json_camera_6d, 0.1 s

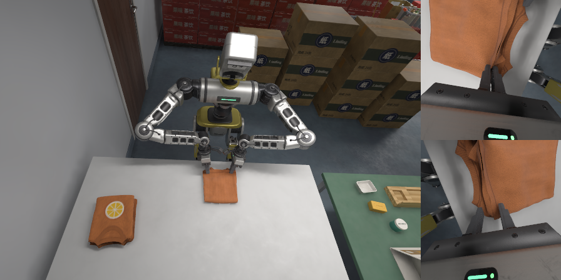R -15 164 1217, 10 82 56, 5 56 -83, 34. L 118 174 1221, -27 80 53, -5 -56 83, 4. Base. Camera 1892, 10 -61 -78
{"right": {"position": [-0.015, 0.164, 1.217], "rotation": [0.993, -0.113, -0.017, 0.049, 0.559, -0.828], "gripper": 0.034}, "left": {"position": [0.118, 0.174, 1.221], "rotation": [-0.960, -0.203, -0.190, -0.046, -0.558, 0.828], "gripper": 0.004}, "base": [0.000, 0.000, 0.000]}

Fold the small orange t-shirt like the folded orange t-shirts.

{"right": {"position": [-0.013, 0.165, 1.215], "rotation": [0.994, -0.111, -0.018, 0.048, 0.558, -0.828], "gripper": 0.027}, "left": {"position": [0.118, 0.174, 1.221], "rotation": [-0.959, -0.207, -0.194, -0.046, -0.559, 0.828], "gripper": 0.001}, "base": [0.000, 0.000, 0.000]}
